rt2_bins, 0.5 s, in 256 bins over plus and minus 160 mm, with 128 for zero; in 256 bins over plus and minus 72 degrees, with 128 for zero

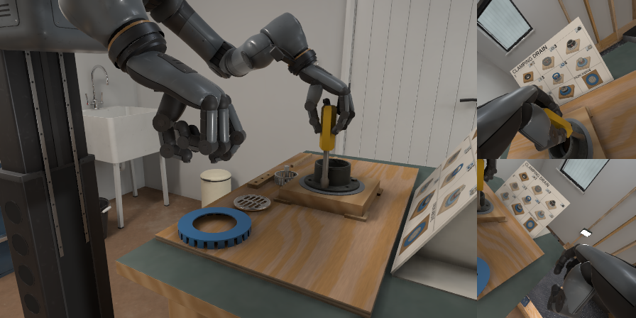R 482 -204 204, 1 0 -100, 99 16 1, 9, tips 17 29 107, 25 64 109, 6 44 75, -13 40 67. L 566 185 192, 1 1 -100, -99 -13 -1, 20, tips 18 -28 123, 25 -63 124, 6 -66 124, -13 -40 66. Base. Camera 690 -535 319, -41 87 -27, 91 42 0

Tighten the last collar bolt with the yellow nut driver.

0 128 128 128 128 128 128 231 128 128 128 128 128 128 128 128 128 128 128 128 124 128 127 129 130 28 243 128 123 126 128 133 127 128 133 126 128 128 125 128 128 128
